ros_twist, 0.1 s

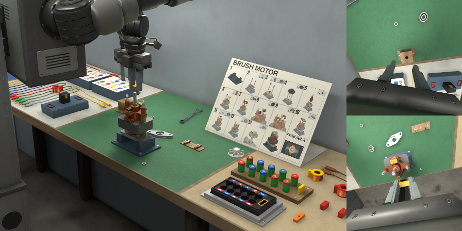R 363 -76 1122, 0 0 -100, 15 -99 0, 25. L 539 240 1033, 1 0 -100, -97 24 -1, 45. Base. Camera -483 -1360 1678, 57 72 -40, 79 -61 1

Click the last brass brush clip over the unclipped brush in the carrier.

right_twist: {linear: {x: -0.030, y: 0.056, z: -0.164}, angular: {x: -0.02, y: -0.02, z: 0.00}}
right_gripper: {position: 0.015}
left_twist: {linear: {x: 0.000, y: 0.000, z: 0.000}, angular: {x: 0.00, y: 0.00, z: 0.00}}
left_gripper: {position: 0.045}
cmd_vel: {linear: {x: 0.000, y: 0.000}, angular: {z: 0.00}}
